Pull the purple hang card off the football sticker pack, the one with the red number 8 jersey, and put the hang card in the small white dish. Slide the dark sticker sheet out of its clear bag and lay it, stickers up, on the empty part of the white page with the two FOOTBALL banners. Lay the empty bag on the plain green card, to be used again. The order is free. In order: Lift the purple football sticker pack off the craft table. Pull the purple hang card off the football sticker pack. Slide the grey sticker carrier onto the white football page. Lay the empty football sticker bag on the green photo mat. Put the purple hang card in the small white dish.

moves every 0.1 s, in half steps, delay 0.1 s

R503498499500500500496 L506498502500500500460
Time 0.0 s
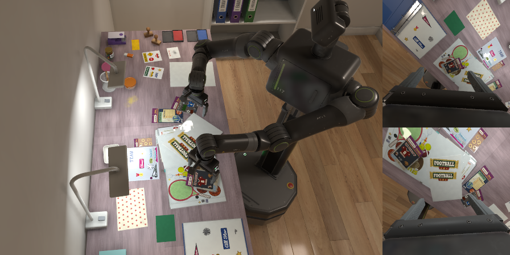C556 R518832501500600500422500563110e531799569 L524811403500600500422500563110e594770423

R496510488497510501500 L509510504506504509460
R484528470494524501500 L513530509517510524460
R475544451489536502500 L519548511527514535500
R470556438486542503500 L524556511531518543460
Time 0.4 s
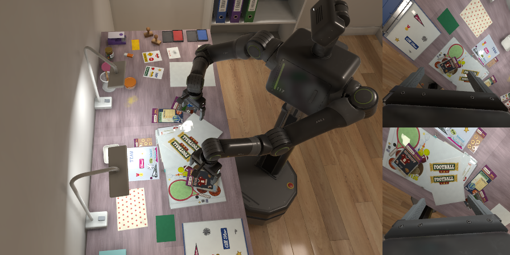C556 R515837496500600497431502572106e533803566 L526816405489599509426486566101e598779423

R470564434489548502500 L526560515533520547460
R477570431490550500500 L525560517535520548460
R487574431493548500500 L525558517535520548460
R495576429496544499500 L526556515535520548469
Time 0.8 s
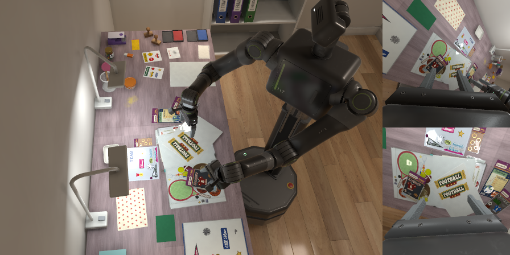C556 R509852482497599489461509591106e542818551 L531829408459584537449446567044e612801424

R508576428498542499500 L528554516534520550500
R522574428499538497500 L528554516535520548500
R534570429502532497500 L529548515533520544500
R541566429505528496500 L526538511529516539500
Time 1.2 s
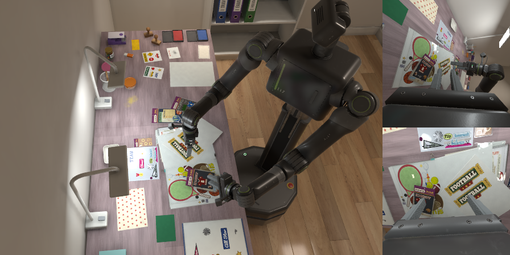C556 R512869466497599490490510599106e554828532 L536842411442552562483417554020e626813421

R550560430505524496500 L517524507520510528500
R559552431505520496500 L508508503
R568544433506516499500
R572538433507512500500
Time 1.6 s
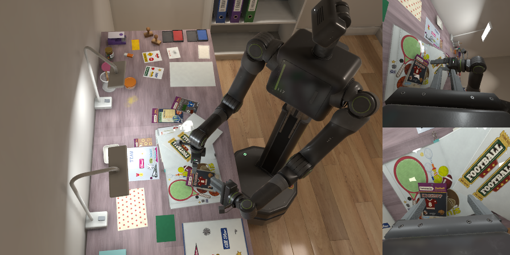C556 R523882450499600495507505600106e567832514 L538846412439535571501410544020e630814417

R569534438507510497500
R561528447504508498500
R540518467503506499500
R516506487
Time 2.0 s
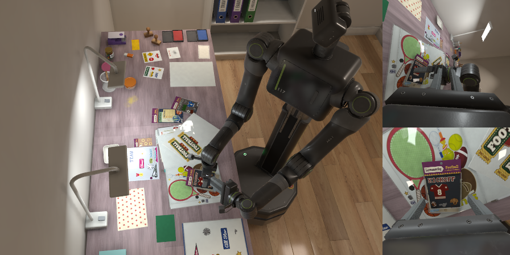C556 R536889438500600499514501599106e578831499 L539846412439535571501410544020e630814417

R503498499500500500500
L502498504
hold
hold
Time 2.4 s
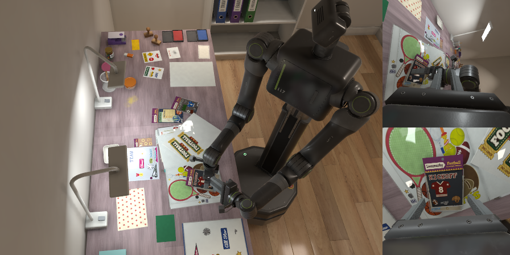C556 R538890437500600500515500599106e579830498 L539846412439535571500410544020e630814417

hold
L506496502
R502498504
hold
R502498501
hold
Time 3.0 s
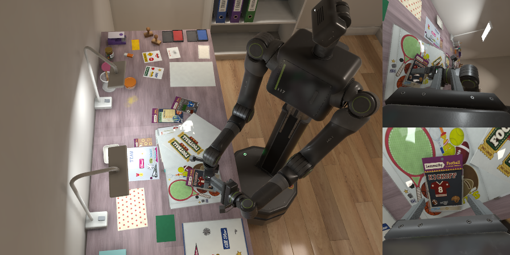C556 R538890437500600500515500599106e579830498 L539846412439535571500410544020e630814417

hold
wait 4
R488514504
R475528505
R481530504
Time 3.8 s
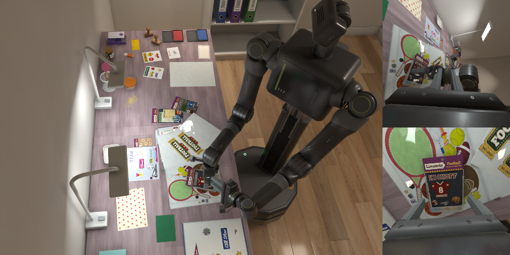C556 R537891437500600500515500599106e578830498 L539846412439535571500410544020e630814417

R494524501
R502512501
R503502502
hold
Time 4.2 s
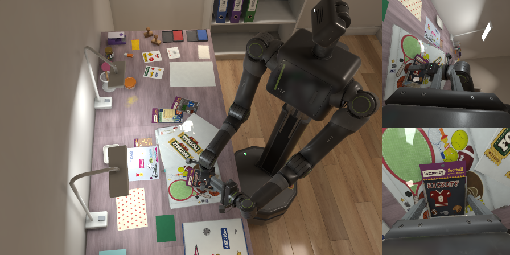C556 R534896437500600500515500599106e575830498 L539846412439535571500410544020e630814417

hold
R502498501500500500491
hold
hold
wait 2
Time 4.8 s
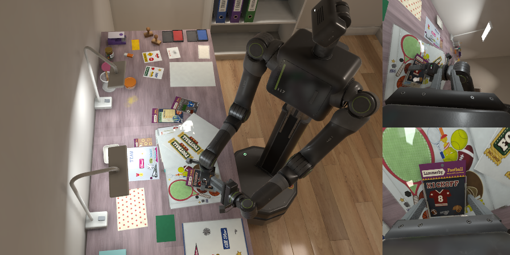C556 R534896437500600500515500599103e575830498 L539846412439535571500410544020e630814417

hold
hold
R502498501500500500494
hold
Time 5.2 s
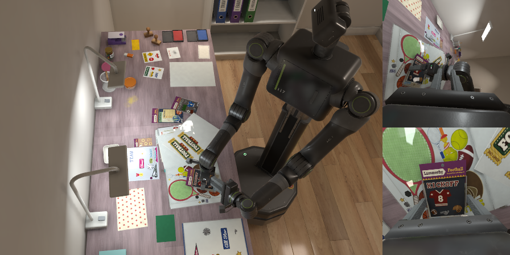C556 R534896437500600500515500599101e575830498 L539846412439535571500410544020e630814417

hold
R500472500
R500444500499498502500
R502440501496486502500
R502448504494474505500
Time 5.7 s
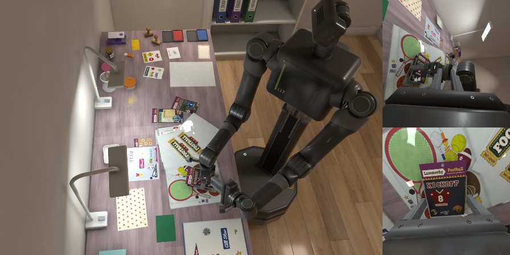C556 R534891437499600500514500599101e575830498 L539846412439535571500410544020e630814417

R501458503493468507500
R500468500493466510500
R500476500493466510500
R502480501493466507500
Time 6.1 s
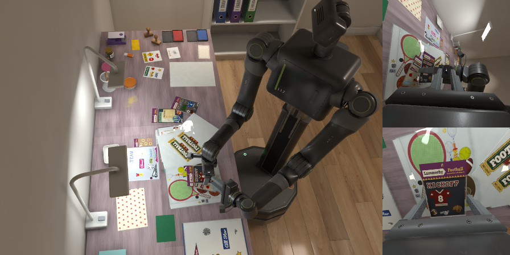C556 R534881437495600494491506599101e579831500 L539846412439535571500410544020e630814417

R499478502493464507500
R499478502492464509500
R501480503492466509500
R502480501492466509500
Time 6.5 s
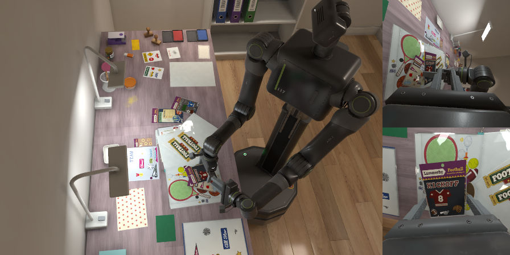C556 R533877437492599486464510593101e582832503 L539846412439535571500410544020e630814417

R502478501492466509500
R500478500493466507500
R502478501493466507500
R502478501492466509500
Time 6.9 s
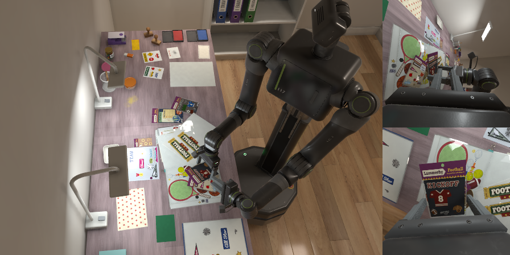C556 R533872437490597478441512580101e583833507 L539846412439535571500410544020e630814417

R502480501492466509500
R503478499492466509500
R502478501492466509500
R503478502493466507500
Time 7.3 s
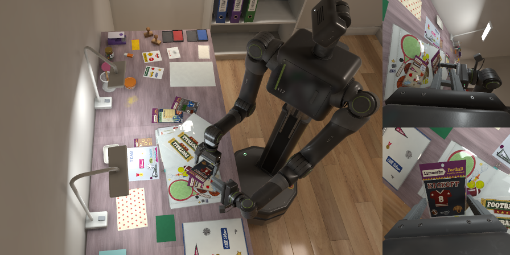C556 R533868437491595470423512563101e583833510 L539846412439535571500410544020e630814417

R503478502493464507500
R502478501492464509500
R504480501492466509500
R504480501493468507500
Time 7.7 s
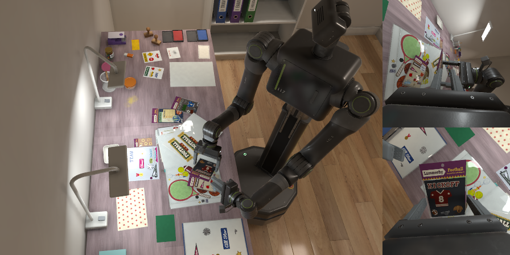C556 R533864437494593463409510539101e580834514 L539846412439535571500410544020e630814417

R503480502493470507500
R502482501494474505500
R502490501
R503496499499496502500
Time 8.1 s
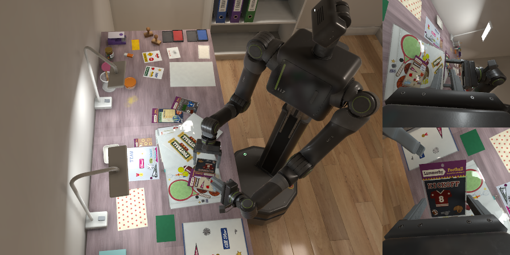C556 R534860438499590457401507516101e576834517 L539846412439535571500410544020e630814417

hold
hold
hold
hold
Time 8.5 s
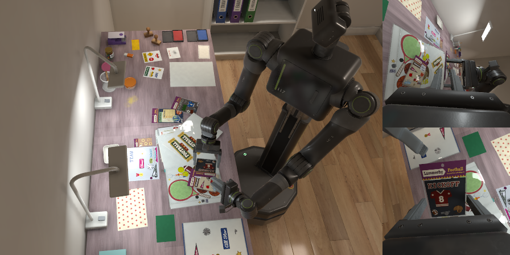C556 R534859437500590456401506512101e576834517 L539846412439535571500410544020e630814417

L489504517
L475512529
L472514534
L477514530
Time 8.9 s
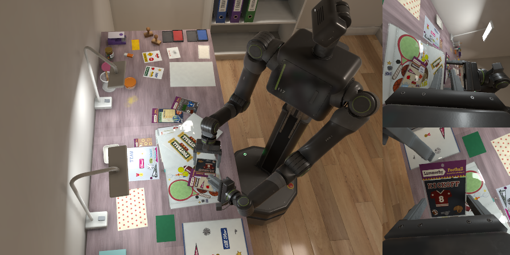C556 R534859437500590456401506512101e576834517 L536847415439535571501410544020e628813418

L479512527
L483510522
L484508523
L487506523
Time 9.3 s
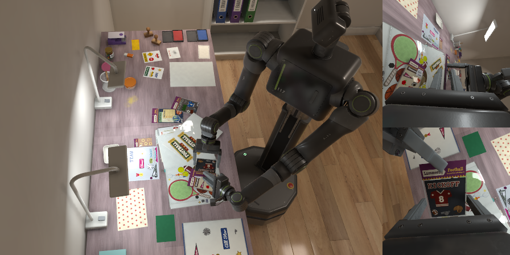C556 R534859438500590456401506512101e576834517 L531851421439535571501410544020e623810420

L494502513
hold
L504498501
L504498501500500500480
hold
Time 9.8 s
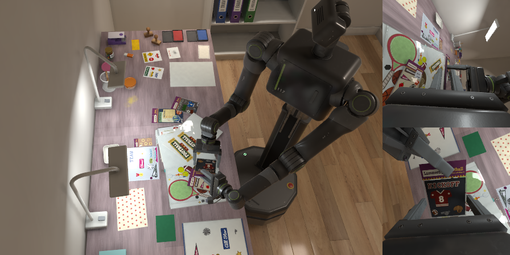C556 R534859437500590456401506512101e576834517 L528852424439535571500410544020e621809421

hold
hold
hold
hold
hold
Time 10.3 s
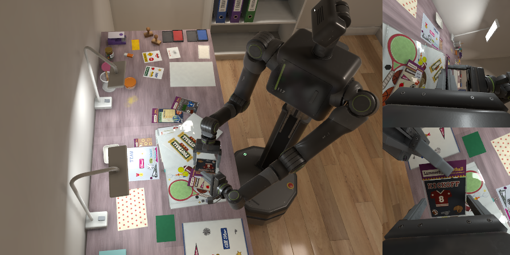C556 R534859438500590456401506512101e576834517 L528852424439535571500410544002e621809421

hold
hold
L505496503502500501500
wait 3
R502498501484502501500
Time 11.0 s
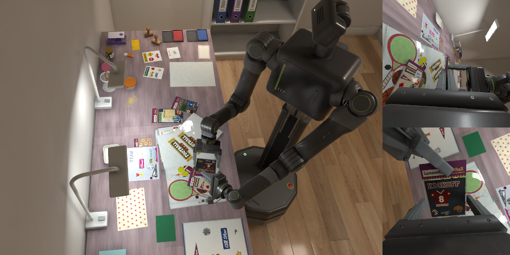C556 R534859438500590456401506512101e576834517 L528852424439535571500410544002e621809421

R502496501469502503500
R502496504462502503500
R502494504461502505500
R503496502463502504500 L506496502
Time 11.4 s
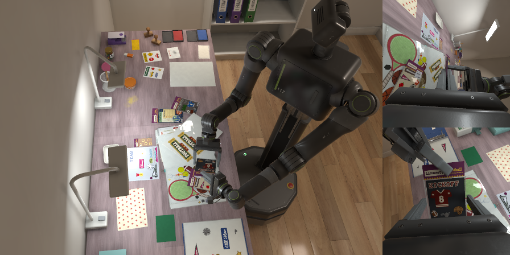C556 R534859438497578437401506512101e579834526 L528852424439535571500410544002e621809421

R503496502463502504500
R503496502463502504500
R503496502466502503500
R503496502466502503500
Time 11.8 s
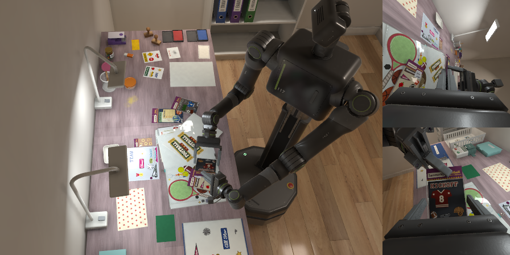C556 R534858438494557418401506511101e584834538 L528852424439535571500410544002e621809421

R502496504466502503500 L504494501
R502498504479502503500 L505490503
L504484505
L505478506
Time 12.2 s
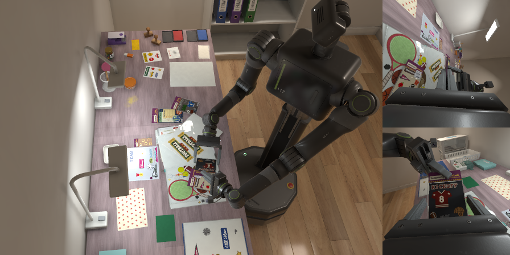C556 R534858439492540409401506512101e587833544 L528851424439535571500411545002e622810422

L504476508
L505482506
R503498499 L504482505
L502480504
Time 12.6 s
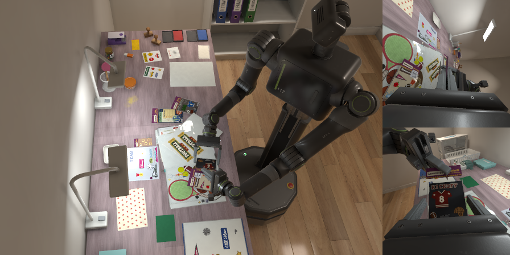C556 R534858439491540409401506512101e587833544 L528847425439535571500410544002e623812424

L504482505
L504490505
hold
hold
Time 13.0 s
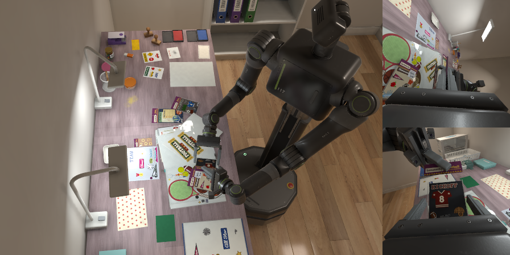C556 R534858439492540409401506512101e587833544 L528845426439535571500410544002e623812426

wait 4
R503498499
hold
hold
R504498501
R504500505 L504494498
R504508529506506499500 L502476487
R502518557509512497500 L501454474501498498500
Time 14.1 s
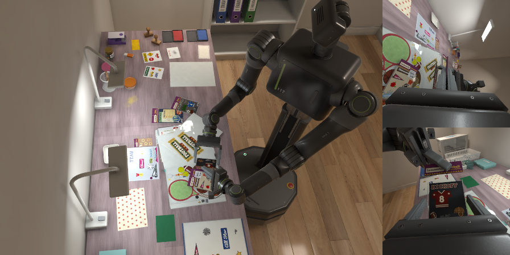C556 R534858439492540409401506512101e587833544 L528844426439534571500410544002e623812425

R503526580511516498500 L506438463507494497500
R503532592514518497500 L512430457514490497500
R503534599515518496500 L516426452518488495500
R501534598515518496500 L517428451519486494500
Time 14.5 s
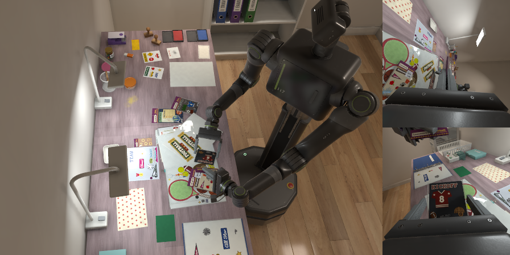C556 R534864455483549414403507523101e593829557 L529832418437532570497408539002e624812421

R502534596514518497500 L515428450519486494500
R504534597514520497500 L517428451519486494500
R503534599515520496500 L518428452519486494500
R503532599515518496500 L517432454518486495500
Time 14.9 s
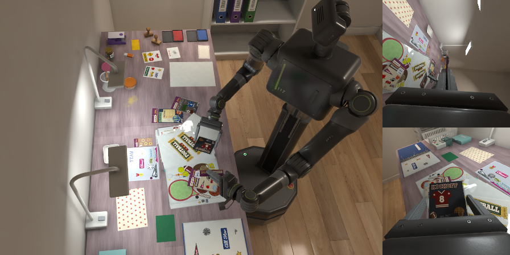C556 R534870474474557422407507535101e598821571 L531819408432527568489404527002e628811415

R503532599517518497500 L514440459517488497500
R503534599517520497500 L513450467514490497500
R504534597514520497500 L508470481508494498500
R505534595514518497500
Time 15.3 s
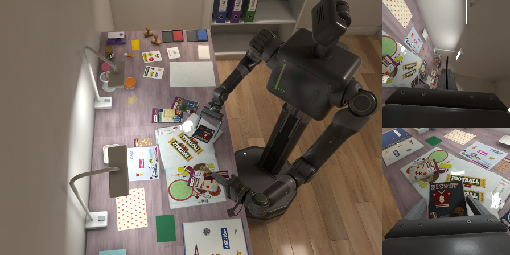C556 R534878496466567434413504549101e601813583 L534805399426521564483402513002e630810408

R503528587514516497500 L504498501500500500500
R505522571511514498500
R503514541507508497500
L503500499
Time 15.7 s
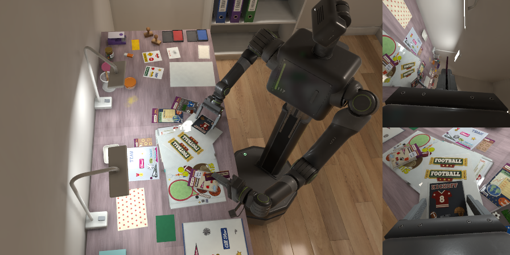C556 R535885517459574447421501561101e603806589 L535802397425520563482402510002e631809408

hold
hold
hold
hold
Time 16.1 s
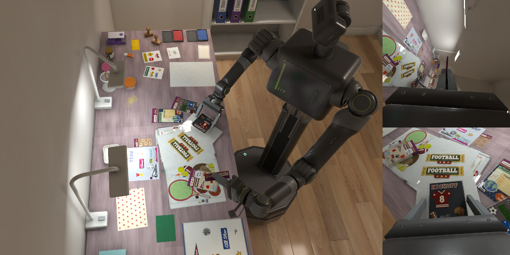C556 R535886519459575448422501562101e602805590 L535803397425520563482402510002e631809408

R503512499509500494500
R501524498517500485500
R499520494524500480500
R497508493529498479500
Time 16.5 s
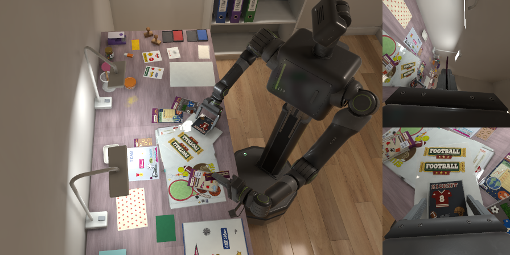C556 R535889519465582455422501562101e600807588 L535803397425521563482402510002e631809408

R497496493529498479500
R496488495527500478500
R498486496526500479500
R501486498521500483500
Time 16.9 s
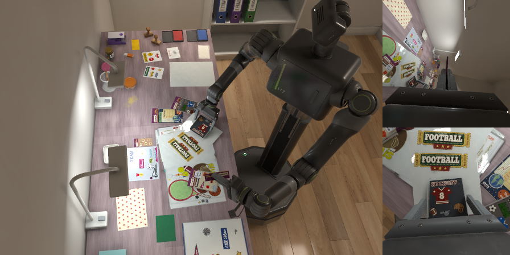C556 R533889517480594473422501562101e591812585 L535803397425521563482402510002e631809408

R513482513
R526480530
R534480538498500503500
R533480537495500504500
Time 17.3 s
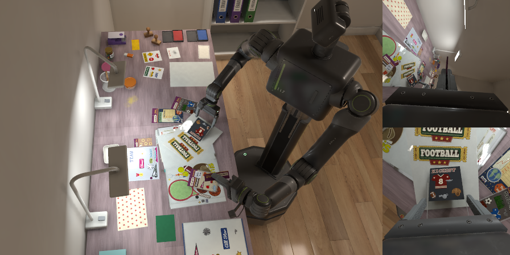C556 R536886520485597480422501562101e588811586 L534803397425520563482402510002e631809408

R531488536491500506500
R528500536488500511500
R526512532483500515500
R526520530479500517500
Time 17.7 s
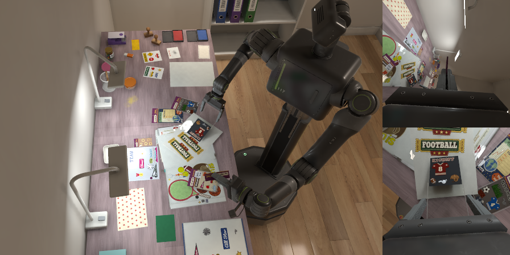C556 R543884529479594473422500562101e596802594 L535803397425520563482402510002e631809408

R527520531479500517500
R531516533483500515500
R531510536488500511500
R528506536490500508500
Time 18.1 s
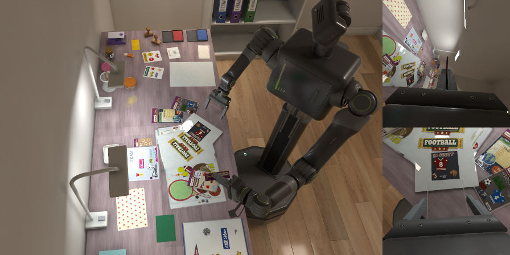C556 R549888536469586460421500562101e607796596 L535803397425520563482402510002e631809408

R517502524
hold
R503500499
hold
